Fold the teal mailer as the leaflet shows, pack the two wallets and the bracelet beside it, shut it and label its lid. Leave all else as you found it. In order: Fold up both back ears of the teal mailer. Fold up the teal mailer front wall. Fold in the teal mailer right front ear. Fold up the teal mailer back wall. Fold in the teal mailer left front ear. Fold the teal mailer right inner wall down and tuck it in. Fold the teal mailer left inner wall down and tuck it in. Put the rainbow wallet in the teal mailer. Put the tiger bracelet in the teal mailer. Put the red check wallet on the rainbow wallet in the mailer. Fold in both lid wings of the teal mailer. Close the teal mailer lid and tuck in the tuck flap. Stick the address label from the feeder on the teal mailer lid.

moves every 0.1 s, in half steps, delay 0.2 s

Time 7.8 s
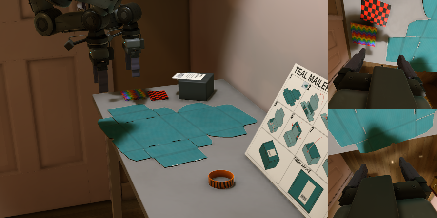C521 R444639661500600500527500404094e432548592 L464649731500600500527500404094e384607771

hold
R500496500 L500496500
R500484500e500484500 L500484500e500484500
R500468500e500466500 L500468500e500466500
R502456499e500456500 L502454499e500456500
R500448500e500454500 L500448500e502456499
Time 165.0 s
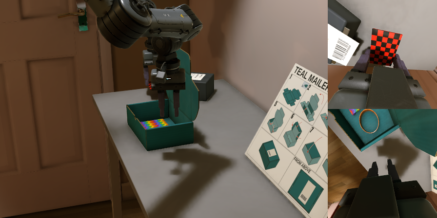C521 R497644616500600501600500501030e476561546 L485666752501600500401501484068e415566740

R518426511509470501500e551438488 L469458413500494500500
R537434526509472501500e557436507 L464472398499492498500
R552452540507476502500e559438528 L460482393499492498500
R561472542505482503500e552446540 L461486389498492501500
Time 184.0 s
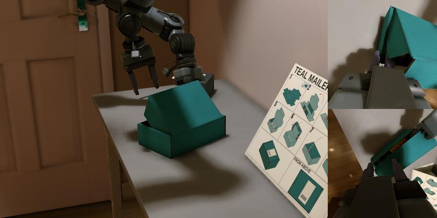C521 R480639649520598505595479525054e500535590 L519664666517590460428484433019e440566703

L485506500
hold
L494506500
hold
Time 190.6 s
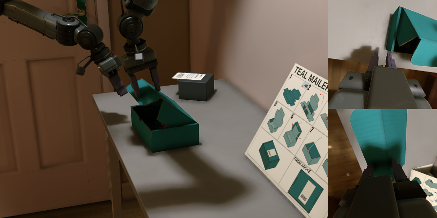C521 R482639645520598507593479531054e502535584 L458652687543590499530484406024e353575717

hold
hold
L533496513507516496496
L569492527512534492500
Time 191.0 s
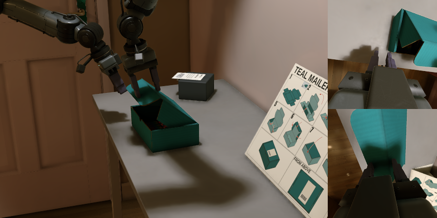C521 R482639645520598507593479531054e502535584 L458652687543590498530484406024e353575717

L597488537516546491500e574514536
L605490534518550490500e591514536
L611492528515550493500
L610498518511550496500
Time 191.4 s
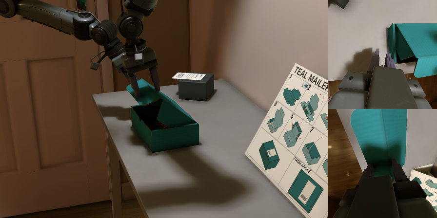C521 R481639645520598507593479531054e502535584 L477650694548588495499495400020e368578723

L609508499505550503500
L598518480499550509500
L586524459493548513500
L571528446490546516500
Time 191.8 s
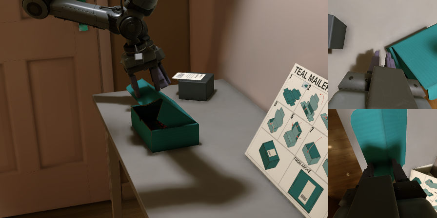C521 R481639645520598507593479531054e502535584 L500652694542589481462499408020e395580724

L560530431488540516500
L553534421490532514500
L540538408495522510500
L527538399
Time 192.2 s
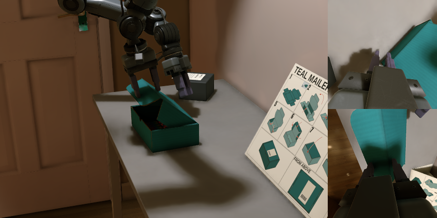C521 R482639645520598507593479531054e502535584 L515658680525590463437486424020e426573715

L510532419501502502500
L491516459501500502500
L485504492
L485502500
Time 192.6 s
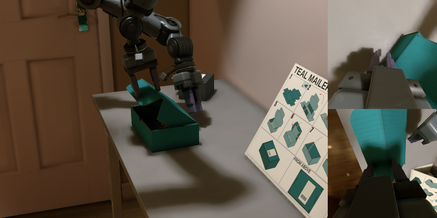C521 R482639645520598507593479531054e502535584 L518664663520590462433484427020e436569703

hold
hold
hold
hold
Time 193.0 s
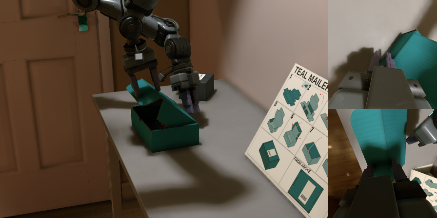C521 R482639645520598507593479531054e502535584 L516664663520590462433484427020e434571704

hold
R505508503
R512516505500498500484
R521518506501498497500
R526516509502500493500 L500500500
R523514507505502484500e499502509
